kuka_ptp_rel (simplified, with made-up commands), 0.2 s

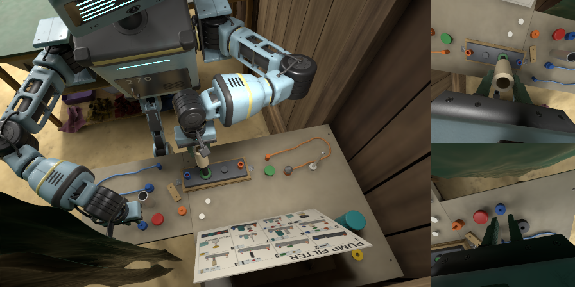R joints 116 25 -101 80 92 -79 54, 573 -134 87, 1 0 -100, 2 -100 0, 21. L joints 120 35 -84 116 -85 96 -100, 432 125 213, 6 1 -100, -3 -100 -1, 40. Torso joints 420. Base. Camera 786 148 889, -48 4 -87, 18 98 -6

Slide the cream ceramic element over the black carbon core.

R: PTP_REL {A1 -0.03, A2 -0.02, A3 0.00, A4 -0.10, A5 0.02, A6 0.01, A7 -0.09}
L: PTP_REL {A1 -0.23, A2 0.65, A3 -0.20, A4 2.21, A5 -2.03, A6 -0.95, A7 1.36}
L: GRIP(33.1)
